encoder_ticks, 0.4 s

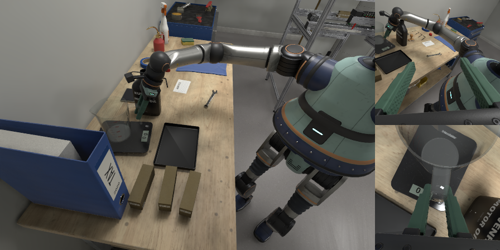R joints 78 58 -67 71 -112 78 26, 592 -468 114, 40 -13 -91, -26 -97 2, 22. L joints 78 41 -16 107 -48 87 11, 301 106 463, -13 -94 -33, -93 1 36, 80. Torso joints 376. Camera 780 71 626, -44 -54 -72, -81 59 6
2937,2708,1284,2856,772,2933,2342,22,2939,2512,1864,3266,1507,3036,2176,80,376

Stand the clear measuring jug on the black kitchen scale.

2924,2711,1283,2866,771,2919,2353,0,2939,2512,1864,3267,1508,3036,2177,80,376
